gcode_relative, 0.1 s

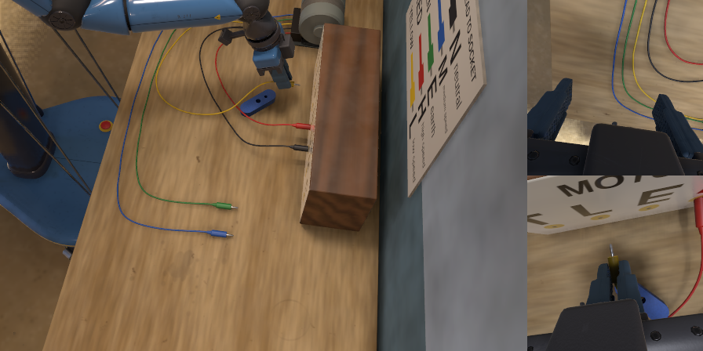R 663 -84 66, 37 -1 -93, -1 -100 0, 11. L 474 156 131, 0 0 -100, 0 -100 0, 94. Camera 651 -815 966, -1 48 -88, 99 11 5

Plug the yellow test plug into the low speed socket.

T1 G91 G1 X7.7 Y0.4 Z-1.9 A0.0 B0.0 C0.0 S0.0
